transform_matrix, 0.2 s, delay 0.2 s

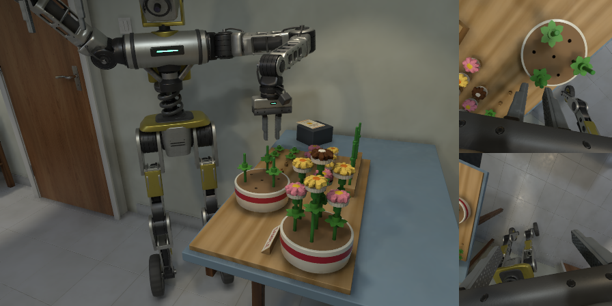R 401 -269 552, 0 0 -100, 0 -100 0, 110. L 450 279 215, 0 0 -100, -10 -99 0, 24. Base. Camera 1354 -16 572, -90 16 -40, 19 98 -4
right matrix: 1.000 0.000 0.000 0.401 0.000 -1.000 0.001 -0.269 0.000 -0.001 -1.000 0.552; gripper: 0.110
left matrix: 0.995 -0.102 0.004 0.450 -0.102 -0.995 0.004 0.279 0.003 -0.005 -1.000 0.215; gripper: 0.024
base: 0.000 0.000 0.000

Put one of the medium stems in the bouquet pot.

right matrix: 1.000 0.000 0.000 0.401 0.000 -1.000 0.000 -0.268 0.000 0.000 -1.000 0.552
left matrix: 0.995 -0.102 0.000 0.474 -0.102 -0.995 0.004 0.364 0.000 -0.004 -1.000 0.228
